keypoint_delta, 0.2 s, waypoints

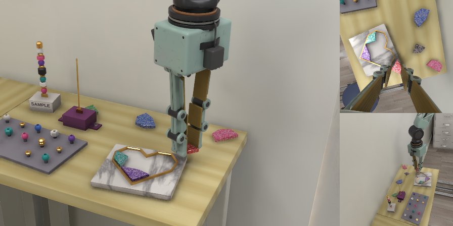R 50 496 821, 0 100 0, 70 0 71, 31. Camera 560, 1 47 88, 100 -3 0

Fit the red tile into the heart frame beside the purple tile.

R484500496520500499482500502
